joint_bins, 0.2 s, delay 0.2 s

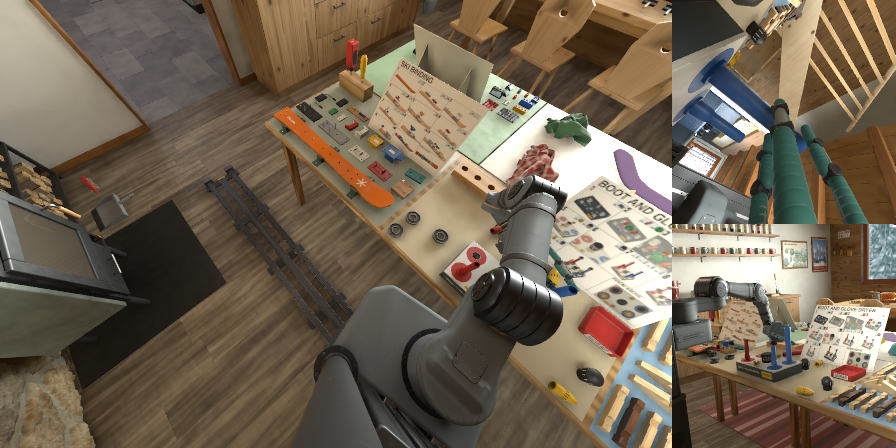R joints 8 -11 90 67 -102 134 -68, 446 -233 165, -62 -79 1, 79 -62 0, 52. Torso joints 815. Base. Camera -10 205 828, 35 25 -90, 58 -81 0

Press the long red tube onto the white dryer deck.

127 129 129 125 126 130 125 108 128 128 128 128
